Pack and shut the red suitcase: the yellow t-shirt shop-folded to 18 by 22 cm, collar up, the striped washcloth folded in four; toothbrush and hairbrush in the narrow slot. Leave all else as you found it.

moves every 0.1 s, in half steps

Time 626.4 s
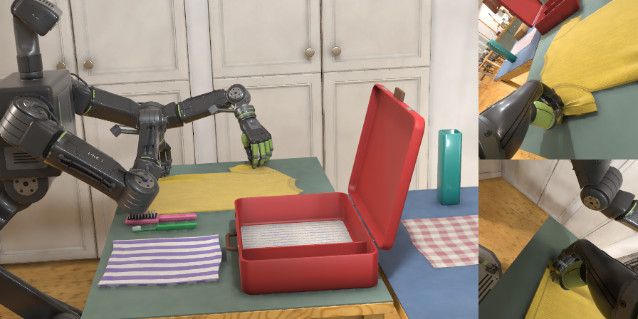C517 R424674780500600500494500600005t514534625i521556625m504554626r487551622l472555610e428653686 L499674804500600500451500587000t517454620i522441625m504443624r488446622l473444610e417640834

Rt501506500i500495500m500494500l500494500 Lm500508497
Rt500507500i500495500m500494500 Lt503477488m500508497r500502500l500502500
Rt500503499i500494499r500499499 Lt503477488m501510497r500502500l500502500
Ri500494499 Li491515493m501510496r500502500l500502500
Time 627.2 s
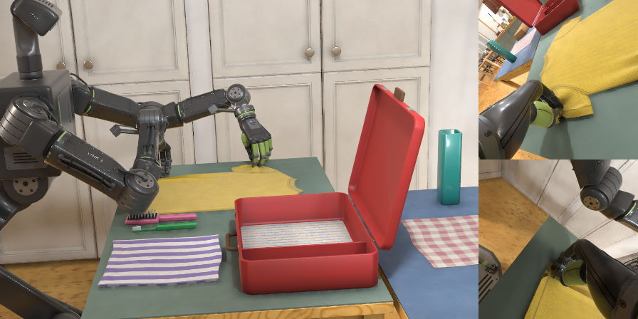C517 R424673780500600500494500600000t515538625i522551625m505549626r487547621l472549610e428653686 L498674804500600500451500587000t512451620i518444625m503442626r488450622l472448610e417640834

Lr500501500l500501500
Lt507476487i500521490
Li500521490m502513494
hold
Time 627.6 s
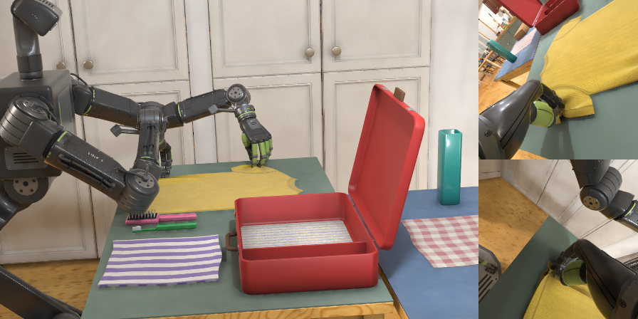C517 R424673780500600500494500600000t516539625i522551625m507550627r487547621l472549610e428653686 L499674804500600500451500587000t514451620i522445626m503442626r488450622l472449610e417640834

Li497521490r500501500
hold
Lt506476486
Ll500501500
Li498522490
hold
R497500495 L499496496
R497496495 L497484493500502500500m501514494
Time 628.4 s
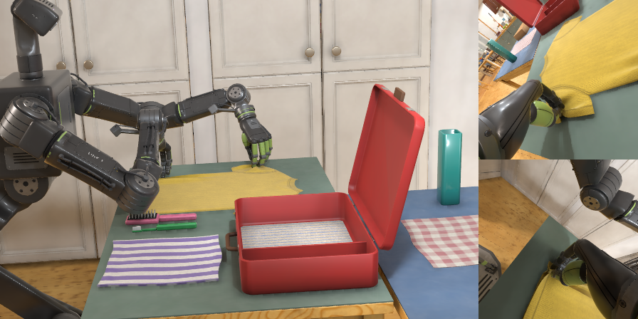C517 R424673780500600500494500600000t516539625i522551626m507550627r487547621l472549610e428653686 L499674804500600500451500587000t513451620i521445626m504442626r488451622l472450610e418640834

R499492496 L498476491500504500500
R499488496 L500470490
R497486495 L500470490500502500500r500501500
R497488495 L498470489500504500500t506475486
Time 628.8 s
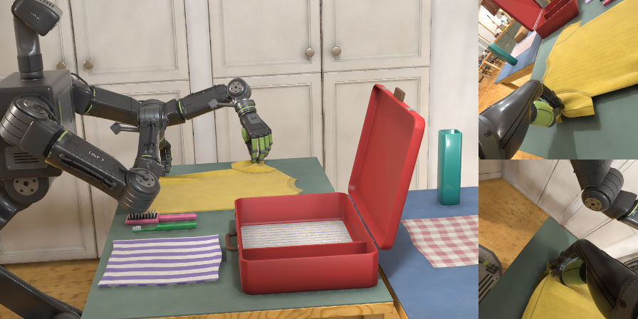C517 R424671779500600500494500600000t516539625i522551626m507550627r487547621l472549610e428652686 L499669803500600500453500588000t513451620i521445626m505442626r488452622l472450610e419638834

R499488494502500500500 L498472487500506500500i499522489
R500490492504500501500 L499474482500506500500
R500492492506500499500 L500474480500506498500
R498492491506500499500 L498474479500506498500
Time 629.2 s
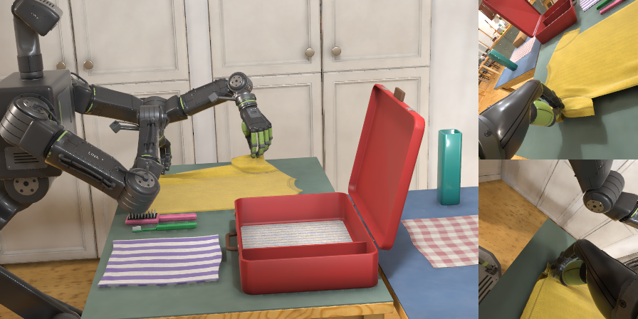C517 R424670778500600502494498600000t516539625i522551626m507550627r487547621l472549610e428652684 L499664800500600500456500590000t513451621i521445626m505442627r488452622l472450610e421636832

R498490491506500501500 L498474479500508500500
R498492491506500501500 L500474480500508500500
R500492492506500499500 L500474480500506500500
R500492492506500499500 L500474480502506500500
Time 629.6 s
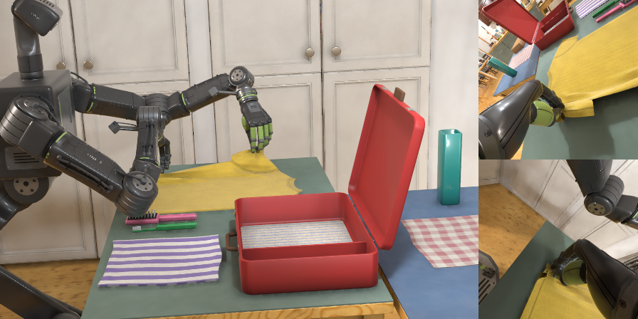C517 R424668777500600507494493600000t516539625i522551626m507550627r487547621l472549610e427653681 L499658795500600500461501592000t513451621i521445626m505442627r488452622l472450610e423633830

R500492490506500501500 L499480475502508500500
R498494487508500502500 L500486469500508500500
R498496487508500500500 L500488467500510500500
R498496487508500500500 L500486467500510500500
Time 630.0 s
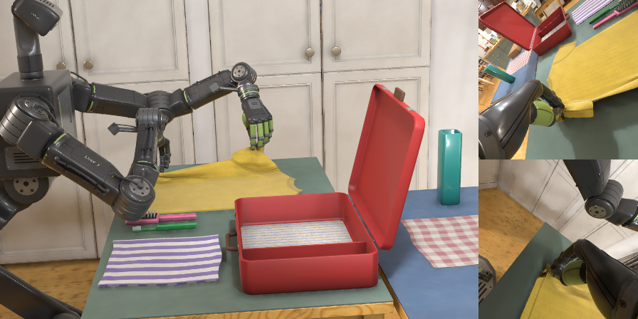C517 R424667775499599512494488599000t516539625i522551626m507550627r487547621l472549610e426655677 L499656791500600500466500594000t513451621i521446626m505442627r488452622l472450610e426630826

R500496488508500502500 L500486467500508500500
R498496487508500502500 L500486467500508498500
R498496487508500500500 L500488467500510498500
R498496489508500500500 L500488469500510500500
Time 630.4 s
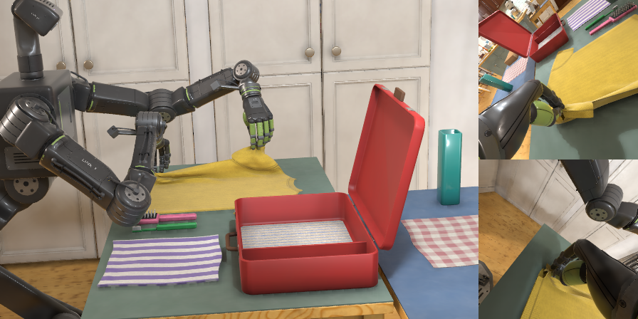C517 R425667773499598518494482598000t516539625i522551626m507550627r487547621l472549610e424657673 L500653783500600500474500597000t513451621i521446626m505442627r488452622l472450610e428628821

R499496494 L498490477
R499498496502500500500 L498494489500502500500
hold
R498498500
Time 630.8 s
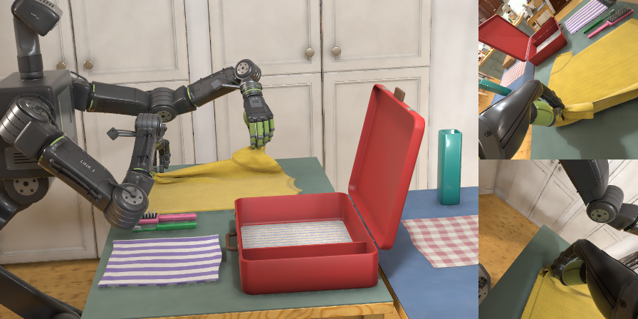C517 R425666772499598521494479598000t516539625i522551626m507550627r487547621l472549610e423657671 L500652780500600500477500597000t513451621i521446625m505442627r488452622l472450610e429627819

hold
Li499521490
hold
Lt507475485
hold
hold
hold
hold
hold
L498498500
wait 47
R498498500e507488493
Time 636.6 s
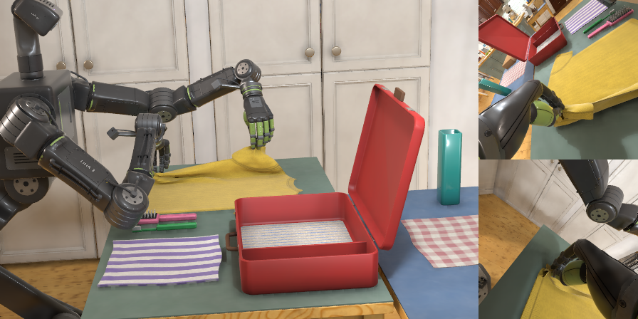C517 R425666772499598521494479598000t516539625i522551626m507550627r487547621l472549610e423657671 L500652780500600500477500597000t513451621i520446625m505442627r488452622l472450610e429627819

Re522466482
Re529450475
Re529446475
Re526444479
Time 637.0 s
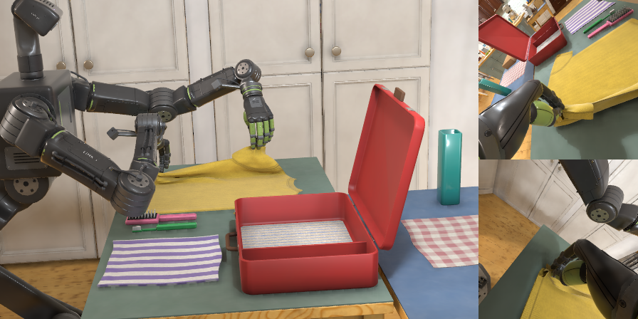C517 R425666772499598520494480598000t516539625i522551626m507550627r487547621l472549610e428648667 L500652780500600500477500597000t513451621i520446625m505442627r488452622l472450610e429627819

Re519456485
hold
hold
hold
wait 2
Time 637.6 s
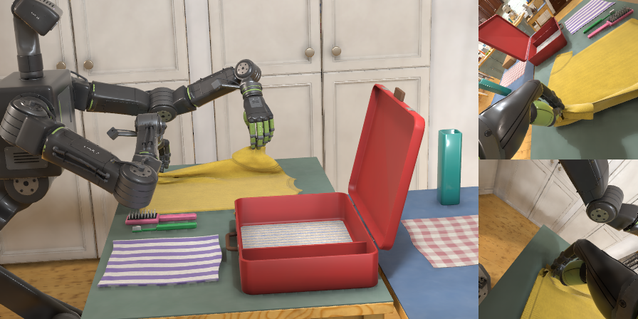C517 R425666772499598521494479598000t516539625i522551626m507550627r487547621l472549610e431642665 L500652780500600500477500597000t513451621i520446625m505442627r488452622l472450610e429627819

R499498496504500501500 L498500487500504500500
R498498491506500501500 L498504477500506500500
R498498489506500499500 L499506471500508500500
R500498490508500500500 L499506473500508500500
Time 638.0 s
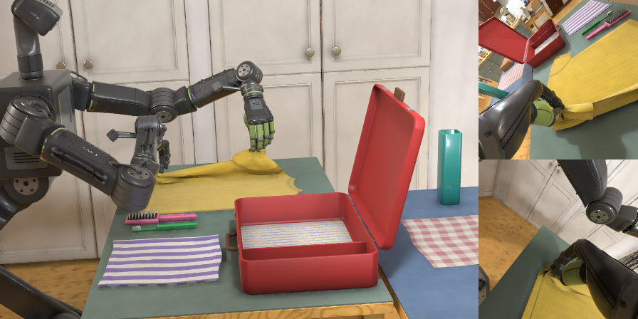C517 R425666771498597523494477597000t516539625i522551626m507550627r487547621l472549610e429643663 L500653777500600500480500598000t513451621i520446625m505442627r488452622l472450610e430626817

R500498490508500502500 L499504473500508498500
R498498489508500502500 L501504474500508498500
R498498491506500499500 L501504474500508500500
R500500492506500499500 L499504473500508500500
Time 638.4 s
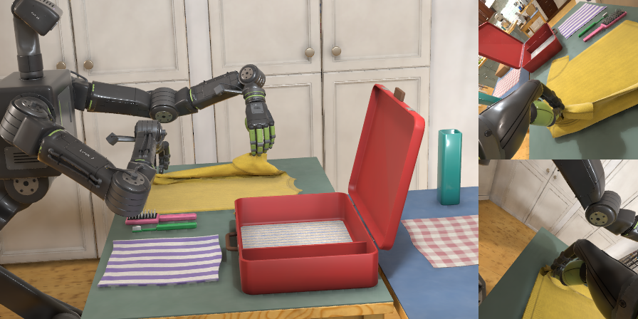C517 R425666769498596529494471595000t516539625i522551626m507550627r487547621l472549610e427645659 L501655771500600500486500599000t513451621i520447625m505442627r488452622l472450610e432625812

R500502490508500500500 L499510473504508499500
R498502489510500502500 L499516473506508499500
R498502489510500502500 L499518471508508502500
R498502489508500500500 L499518471508506502500
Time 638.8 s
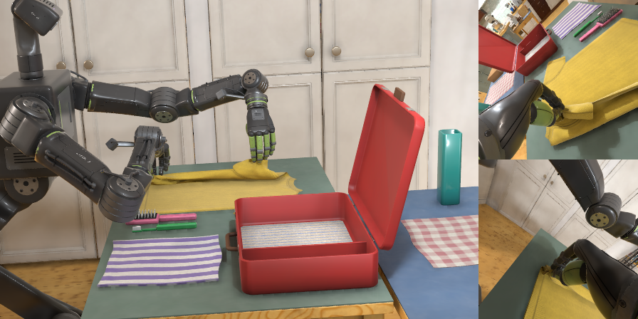C517 R425667767497593535494464593000t516539625i522551626m507550627r487547621l472549610e423647654 L501658765499600504493496600000t513451621i520447625m505442627r488452622l472450610e433624806

R500502490508500500500 L499516471508508500500
R500502490510500500500 L499518473508508500500
R500504490510500502500 L501520476508508500500
R498506489508500502500 L499524475510506502500
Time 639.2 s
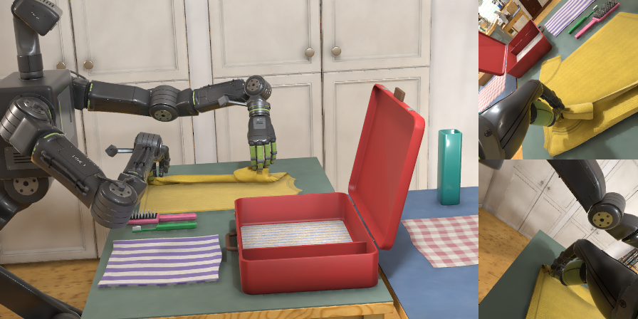C517 R425668765497591542494458591000t516539625i522551626m507550627r487547621l472549610e420648650 L501663759499599510498490599000t513451621i520447625m505442627r488452622l472450610e434621798

R498508489508500500500 L499524475512506502500
R500506492508500500500 L500522480510506500500
R499504496506500501500 L498512489506504499500
hold
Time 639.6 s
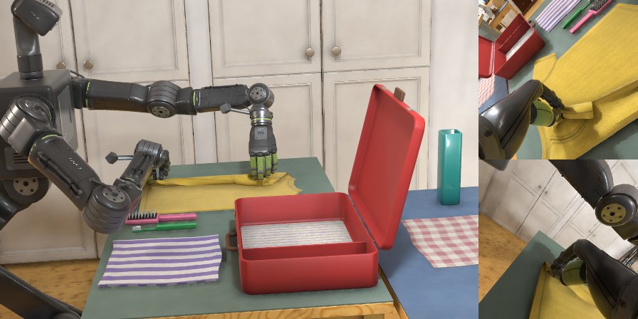C517 R425669763497588546495453588000t516539625i522551626m507550627r487547621l472549610e417650646 L502668755499599517502483599000t513451621i520447625m505442627r488452622l472450610e434616789

hold
hold
hold
R498498502
R495498503 L495496503
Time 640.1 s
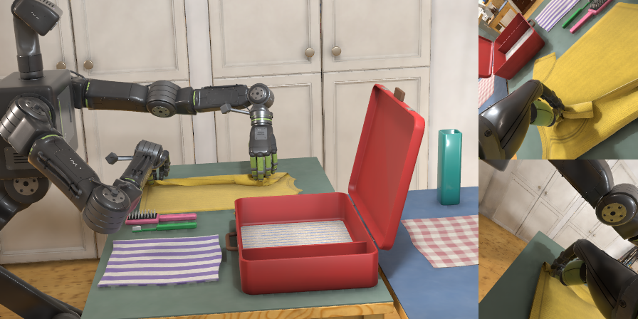C517 R425669763497588547495453588000t516539625i522551626m507550627r487547621l472549610e416650647 L502668755499598517502483598000t513451621i520447625m505442627r488452622l472450610e434616789

hold
L495498503
hold
hold
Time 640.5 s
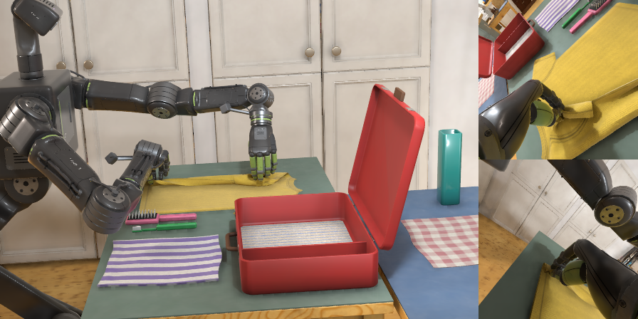C517 R425669763497588547495453588000t516539625i522551626m507550627r487547621l472549610e417650647 L501668756499598517502483598000t513451621i520447625m505442627r488452622l472450610e434617790

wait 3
R498498500498500500500t504538480i497481491m498487493r500501500 L496498497t506477487i499519491m500513493r500499500
R498498498t502523489i498493496m497497496r499509501l499506501 L497498495t505492496i500508496m499505496r499492501l499494501
R499498496498500500500t500497498i499511500m498516501r499520502l499519501 L497498495498500500500t503515503i500489501m499493498r500484501l499482501
R499498496496500499500t501482500i500518500m500519500r499522500l500521500 L499498496t502527504i500482500m500488499r499475501l500479500e501486496
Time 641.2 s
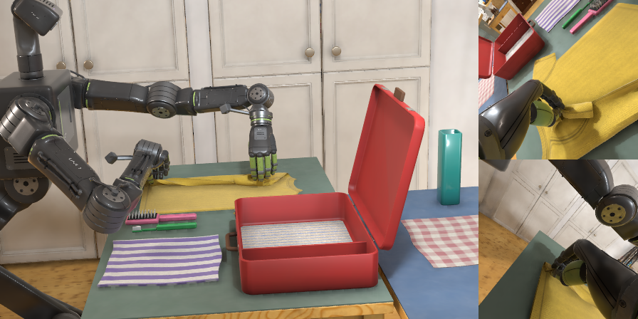C517 R425669763497589546495454589000t515542624i521555626m504553626r487555622l471556611e417649646 L501668755499599517502483599000t512452620i521445625m504440626r487445623l471443611e434617789

R499498496t501477500i499518500m501516499r501514500 L498500498t503530504i499482500m500486499r501482500l501485499e501484494
R499496496498500500500t500481501i500514500m500512498r501509499 L498498500498500500500t501519501i500488499m500490500r500490499
R499496496498500500500t500493500i500505500m500506499l501506499 L495498493t500506500i500496500m500496500l501495499
R498498498496500499500t500499500 L495500495
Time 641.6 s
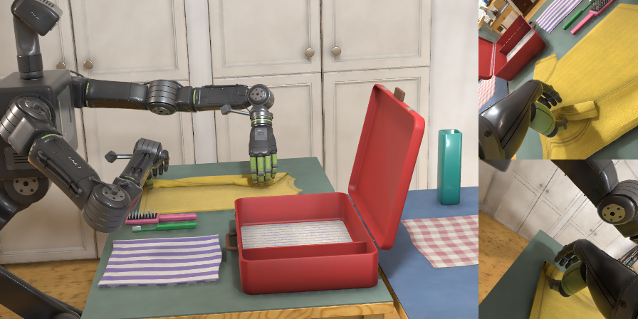C517 R425669761497590544494456589037t515520624i521573626m504572625r487572622l472572610e417649646 L502668753499599516503484599038t515480624i521427625m504427625r487428622l472428609e435615788

R498498498t500501500 L497498495
R498498498498500500500l500501500 L497498495498500500500
R499498496496500499500 L497498495
R499498496 L496500497
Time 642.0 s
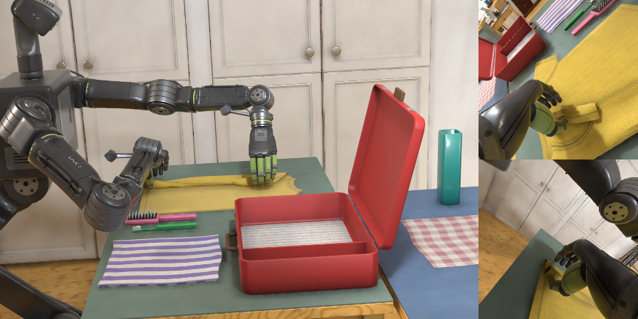C517 R425669760497591542494458590036t515521624i521572626m504573625r487573622l472575609e417648646 L502668752499599515503485599037t515479624i521427626m504427625r487427622l472425609e434614786

R499498496498500500500 L497498495498500500500
R499496496498500500500 L497498495
hold
R498498502
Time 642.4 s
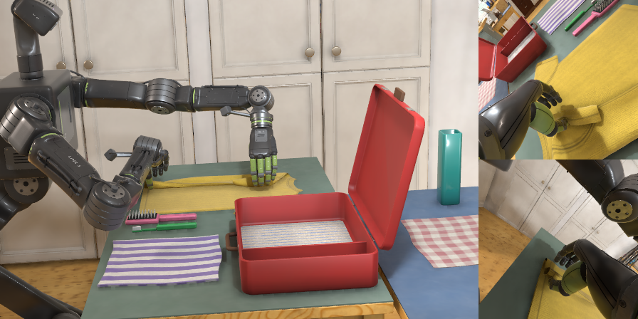C517 R425669759498591541494459591036t515521624i521572626m504573625r487573622l472575609e417647645 L502668751499599514503486599037t515479624i521427626m504427625r487427622l472425609e434613785

hold
hold
hold
R498494500496500499500 L495502503494496499500
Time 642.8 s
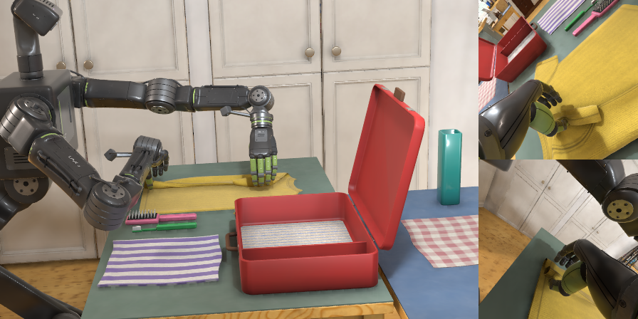C517 R425669759497591541494459591036t515521624i521572626m504573625r487573622l472575609e417647645 L502668751499599514502486599037t515479624i521427626m504427625r487427622l472425609e434613784

R498488498492500500500 L491506506490490498500
R498486500490500500500 L487510514488488498500
R498486500490500498500 L486508508488488498500
R501486496490500498500 L489504496492490498500
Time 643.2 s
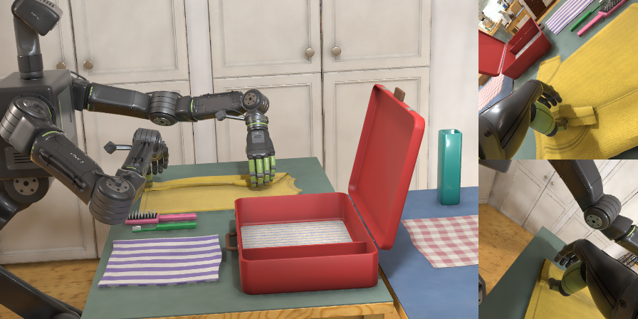C517 R426666759498594534494466594036t515521624i521572626m504573625r487573622l472575609e420644646 L500671752500600506493494600036t515479624i521427626m504427625r487427622l472425609e433625800

R502484492490500500500 L491500484496492499500
R502482490492500500500 L492498478498494500500
R503484493492500498500 L492498478500494500500
R503484493490500498500 L492498478500492500500
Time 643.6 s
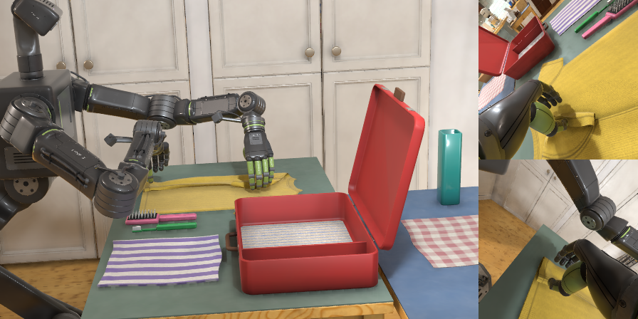C517 R426664757498596529494471596036t515521624i521572626m504573625r487573622l472575609e423641647 L499671748500600505489495599036t515479624i521427626m504427625r487427622l472425609e432628801

R503484493490500500500 L492498478498492500500
R503484493490500500500 L492498480498492500500
R503484493490500498500 L492498480500492500500
R502484492490500498500 L492496478500494500500
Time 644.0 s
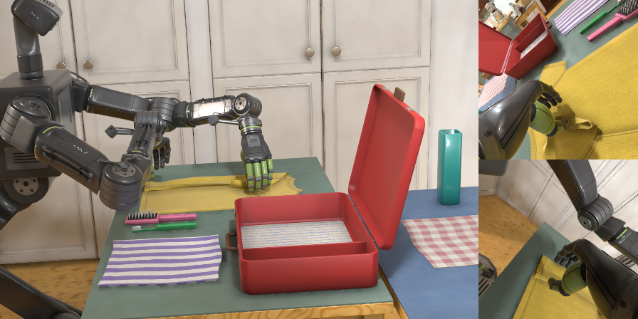C517 R428660754499598520494480598036t515521624i521572626m504573625r487573622l472575609e426637648 L497671742499600504482496598036t515479624i521427626m504427625r487427622l472425609e432630801

R502484492492500500500 L492496478498494500500
R504486491494500501500 L493496482498492500500
R505488487494500499500 L495496485498492500500
R505488485494500499500 L495494485496494499500
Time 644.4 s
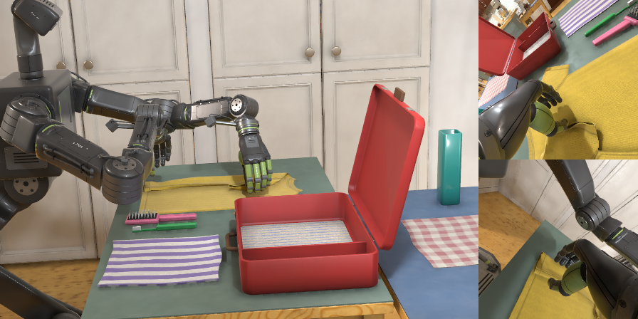C517 R429658752499599516494484599036t515521624i521572626m504573625r487573622l472575609e427633648 L496670738499600503478497597036t515479624i521427626m504427625r487427622l472425609e431632800

R505486485494500499500 L493494484496494499500
R505486487494500499500 L494492487498494500500
R505486487494500499500 L494494487498494500500
R505486485494500501500 L495494485498492500500
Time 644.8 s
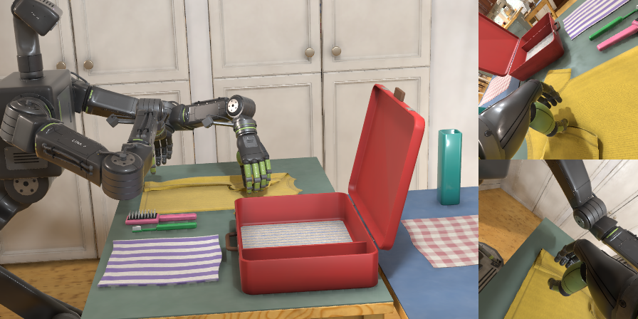C517 R430655748500599512494488599036t515521624i521572626m504573625r487573622l472575609e427630647 L495669735500600501473499596036t515479624i521427626m504427625r487427622l472425609e431633800

R505488485494500501500 L494492487498492500500
R507490483494500499500 L492488490498494500500
R508490481496502499500 L490486498498496500500
R506490479496502499500 L489484502500496500500
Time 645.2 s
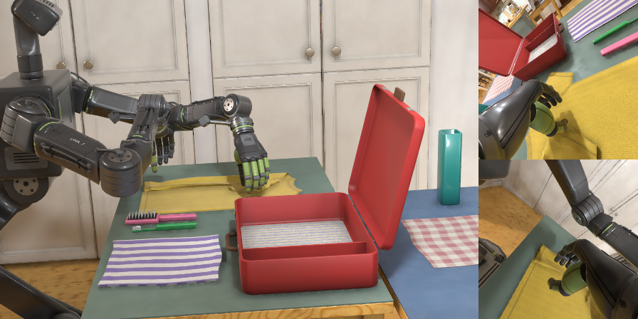C517 R432653743500600508495492600036t515521624i521572626m504573625r487573622l472575609e427628645 L494667733500600500468500595036t515479624i521427626m504427625r487427622l472425609e431633800

R506490479496500499500 L490482500500496500500
R508490481496500499500 L490482498500496500500
R508492481496502501500 L490482500500494500500
R506492479494502501500 L490482500
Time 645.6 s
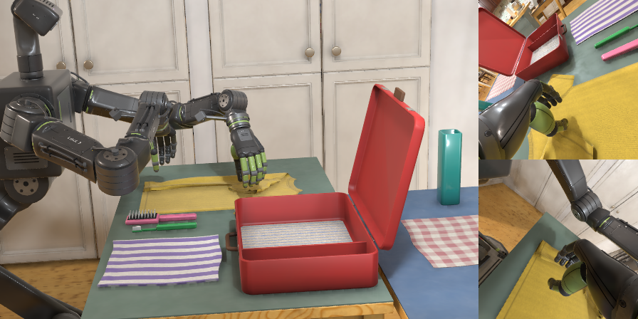C517 R434651738499600505496495600036t515521624i521572626m504573625r487573622l472575609e426626642 L492664732500600500465500594036t515479624i521427626m504427625r487427622l472425609e431633802

R506490479 L490484500500496500500
R508490481496502499500 L490482500500496500500
R508490481496502499500 L489482502500496500500e502490513
R506490481496502499500 L489482502500496500500e502492509
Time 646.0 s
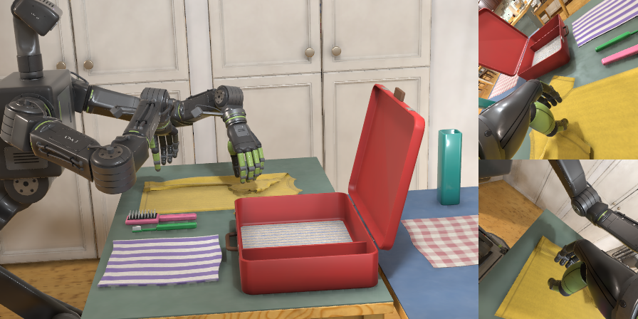C517 R436650734500600502497498600036t515521624i521572626m504573625r487573622l472575609e424624639 L490661732500600500462500592036t515479624i521427626m504427625r487427622l472425609e431632804

R505492483496502499500 L490484500500496500500e501494506
R504494489 L492490498e500498502
R501496496
L498498502
hold
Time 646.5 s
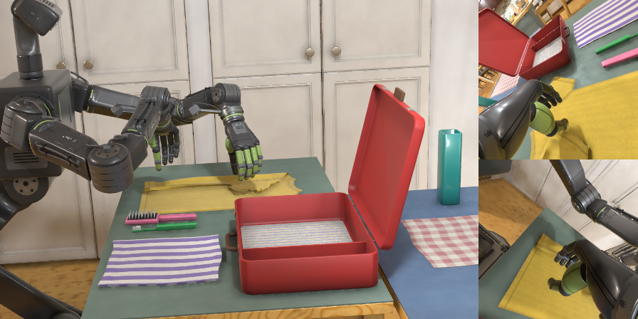C517 R437649731500600501498499600036t515521624i521572626m504573625r487573622l472575609e423623638 L489659732500600500461500592036t515479624i521427626m504427625r487427622l472425609e431632805

hold
hold
L500496502
hold
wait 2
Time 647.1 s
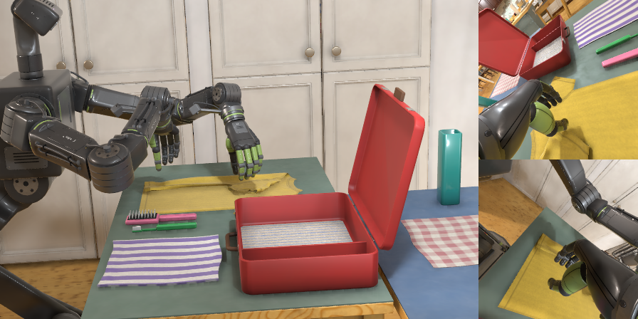C517 R437649731500600501498499600036t515521624i521572626m504573625r487573622l472575609e423623638 L490659732500600500461500592036t515479624i521427626m504427625r487427622l472425609e431631805

R509496475500502500500 L486494510500502500500
R522494451500506500500 L472488519500506500500
R526492440500508500500 L467486522500510498500
R524492439498506500500 L467486522500510500500
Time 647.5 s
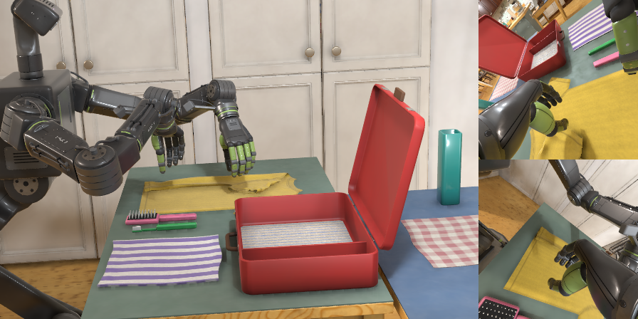C517 R442648721500600501502499600036t515521624i521572626m504573625r487573622l472575609e418622631 L484657735500600500465500594036t515479624i521427626m504427625r487427622l472425609e430633809

R524492439498506500500 L469486523500510500500
R525492442500506500500 L469488525500510500500
R525492442500506500500 L469488523500508500500
R527494446500508500500 L468488520500508502500
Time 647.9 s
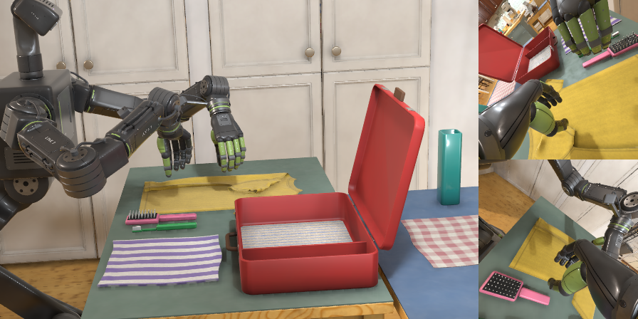C517 R447647709500600501506499600036t515521624i521572626m504573625r487573622l472575609e410621624 L479655739501600500471500596036t515479624i521427626m504427625r487427622l472425609e428634815

R541496465498510500500e493490493 L457490512500508502500
R560498485498510500500 L447496502500508500500
R567500499500510500500 L443500497500508500500
R567502499500512500500 L442500495500508502500
